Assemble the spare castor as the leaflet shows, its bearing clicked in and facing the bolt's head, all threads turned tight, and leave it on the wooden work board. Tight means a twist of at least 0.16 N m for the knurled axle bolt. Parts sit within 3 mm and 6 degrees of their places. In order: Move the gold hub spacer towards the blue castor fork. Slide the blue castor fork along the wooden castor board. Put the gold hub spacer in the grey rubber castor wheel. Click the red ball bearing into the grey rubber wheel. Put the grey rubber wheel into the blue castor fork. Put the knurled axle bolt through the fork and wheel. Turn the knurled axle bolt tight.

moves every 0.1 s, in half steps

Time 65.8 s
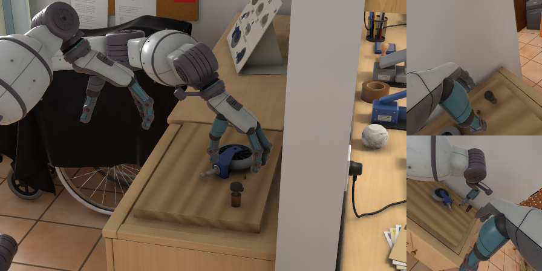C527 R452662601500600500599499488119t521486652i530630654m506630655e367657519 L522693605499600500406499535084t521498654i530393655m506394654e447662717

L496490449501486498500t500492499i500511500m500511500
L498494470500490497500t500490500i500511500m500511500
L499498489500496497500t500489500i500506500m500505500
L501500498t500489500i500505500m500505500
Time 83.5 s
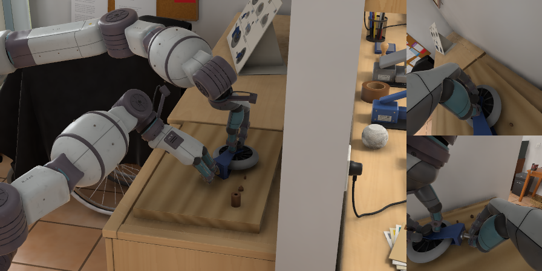C527 R504711627545582536563500422004t522544653i530567654m506570654e397688538 L524703651500600499464499407022t520464654i530420656m506423654e445649718

Lt502487496i499508497m500500499
Lt504472490i499516494m501503497
L500500497501526498500t505464486i499521492m501509496
L500498500500564500500t505466487i499522492e502480572
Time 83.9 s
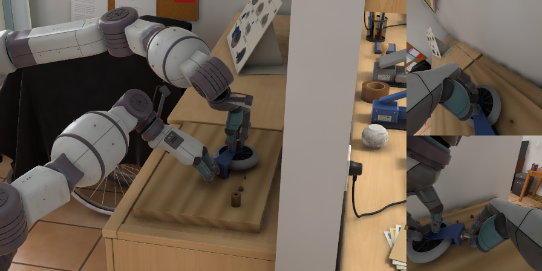C527 R504711627545582536563500422004t522544653i530567654m506570654e396688538 L524703651500600500451500413019t520461652i530420654m506423653e445649720

L499498504497588500500t505466487i499525491m500509497
L498498503497594500500e494482615
L498498503497596500500
L497498500497598500500
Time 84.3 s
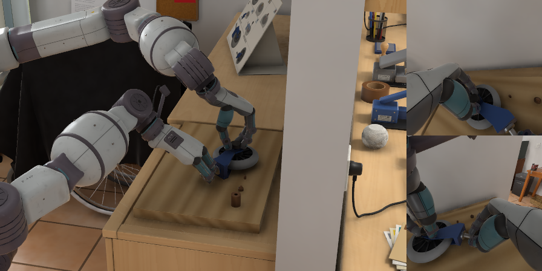C527 R504711627545582536563500422004t521544653i530567654m506570654e396688538 L524703651500600501406500465019t521461653i530420654m506424653e445645742

L497498500496598499500e489520605
L498498503496596499500
L497498500494592501500e490532578
L499498502496586502500e491520557
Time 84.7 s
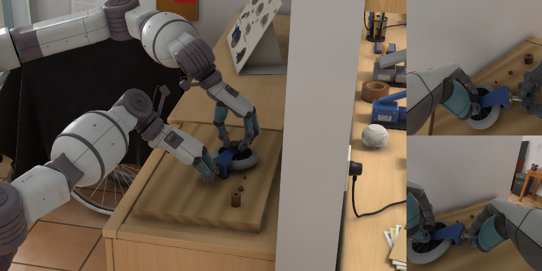C527 R504711627545582536563500422004t521544653i530567654m506570654e396688537 L524703652500600501406500534019t520461653i530420654m506424653e443650761

L500498500497582500500
L498498499496578499500e500542526
L502498501496574502500
L502498501496572502500
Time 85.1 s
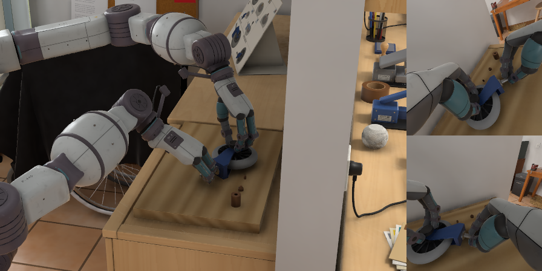C527 R504711627545582536563500422004t521545653i530567654m506570654e396688537 L524703652500600501440500580019t520461653i530420654m506424653e442658766

L501498498497574500500e515568474
L501496498500574500500t504474491i500519494m501506498e519588446
L503498500500578500500t501491497i500507498m500502499e523586419
L503500500500580500500t500501500i499500500m500499500e520560402
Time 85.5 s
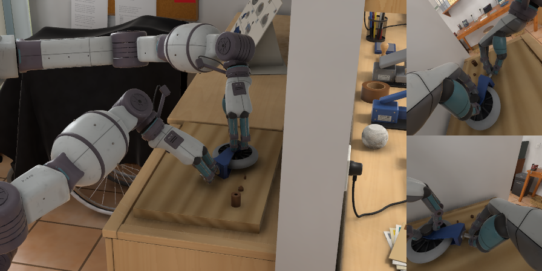C527 R504712627545582536563500422004t521545653i530567654m506570654e396688537 L524703652501600499493501600020t520462653i530419655m506423653e446674756

L498502499500528503500i499499500
L497498498502460504500m500499500
L496498502503424502500t501499500i500499500m500499500
L497498500502418501500t501501500i500497500m500497500
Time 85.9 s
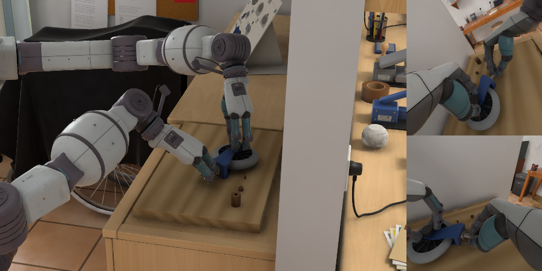C527 R504711627545582536563500422004t521545653i530567654m506570654e396688538 L524703652499600500466500594025t520464653i529418655m505420654e446678757

L498500499500418500500t501507500i500493500m500493500e488474551
L500502497501420498500t501508500i501492500m500491500
L498502499501422498500t501506500i501496500m500493501e494462521
L500502497500420500500m500497501
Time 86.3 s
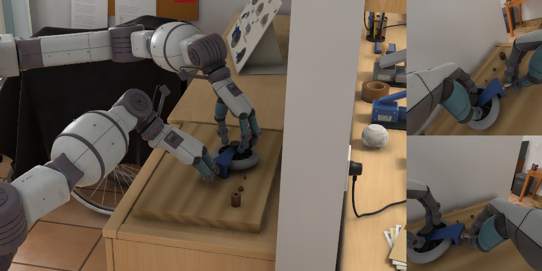C527 R504711627545582536563500422004t521545653i530567654m506570654e396688538 L523703652499600500419499559040t521472653i530410655m505412654e444672764

L501500498501414498500i500502500
L501500498501410498500m500501500
L502500497501406498500e512468439
L502502497503404500500
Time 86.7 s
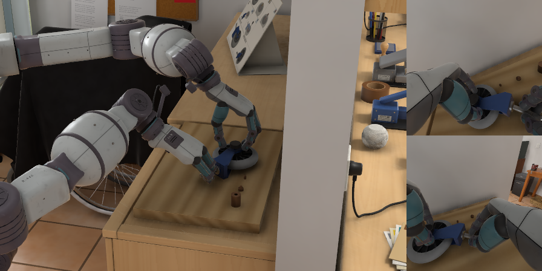C527 R504711627545582536563500422004t521545653i530567654m506570654e396688538 L524703651499600498400499496039t521472653i530412655m505412654e446666757

Rt501511497 L502500497504404498500e514472407
L504502498506402499500
L504500498506402499500e506466388
L502502497506404499500t500497500i500504500m500503500e496430385
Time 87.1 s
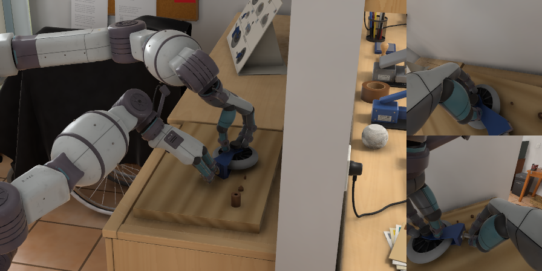C527 R504711627545582536563500422004t521544653i530567654m506570654e396688538 L524703651499600498428498431039t521472653i530412655m505412654e448661737

Re500504500 L503498500506404499500t501493500i500508500m500507500e485414379
Re500502500 L503498502506424499500t501490500i500511500m500510500e483438398
L504496501504460498500t501489500i500511500m500511500
Lt500490500i500500499m500505500
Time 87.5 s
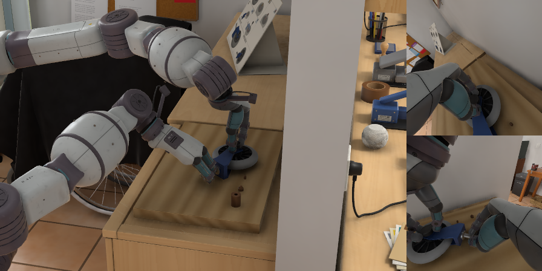C527 R504711627545582536563500422004t522545653i530567654m506570654e397688538 L524703651500600499464499407022t521464654i530420656m505422655e445649718

Lt500501500i500505499m501500500
L500500500t502487496i499512496m501503498
L502502501500522500500t503475491i499522493m501508496
L500500500500560500500t504469489i499523492m500510496e500480571
